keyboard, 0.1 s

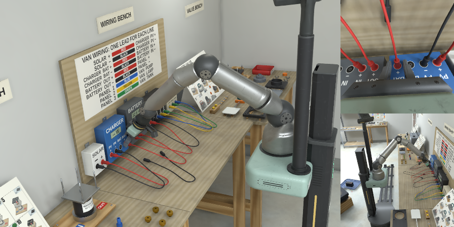R -263 857 1702, -51 82 26, -45 0 -89, 31. Base. Camera 951, -3 39 92, 100 8 0

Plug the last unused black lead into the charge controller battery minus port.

> d4 r5 s2
